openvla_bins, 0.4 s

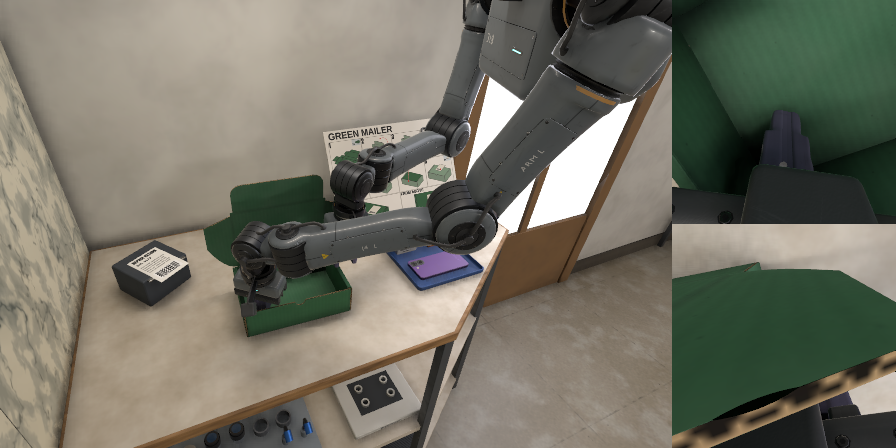R 19 79 901, -6 80 60, 93 -17 31, 33. L -158 192 845, -5 74 68, 97 21 -15, 0. Base. Camera 1449, 3 -83 -56

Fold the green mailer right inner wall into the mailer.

130 122 126 127 126 127 94 131 127 127 129 127 127 0 128 128 128
